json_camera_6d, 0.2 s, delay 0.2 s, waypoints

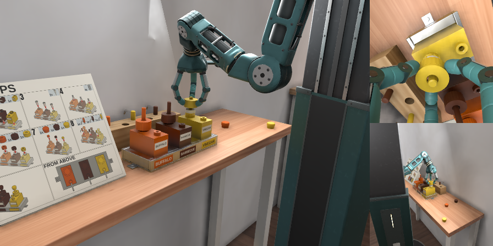R 19 -72 1086, -4 96 29, -14 28 -95, 38, tips 0 -26 152, 25 14 152, -23 14 152. Base. Camera 397, 4 -95 -30
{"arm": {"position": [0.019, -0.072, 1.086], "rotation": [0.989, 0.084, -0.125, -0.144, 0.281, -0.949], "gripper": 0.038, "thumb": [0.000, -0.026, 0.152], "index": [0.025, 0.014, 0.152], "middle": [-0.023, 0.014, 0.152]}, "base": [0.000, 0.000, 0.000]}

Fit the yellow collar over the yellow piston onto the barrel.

{"arm": {"position": [0.017, -0.054, 1.091], "rotation": [0.988, 0.086, -0.125, -0.145, 0.295, -0.945], "gripper": 0.024, "thumb": [0.000, -0.018, 0.149], "index": [0.014, 0.008, 0.148], "middle": [-0.014, 0.008, 0.148]}, "base": [0.000, 0.000, 0.001]}
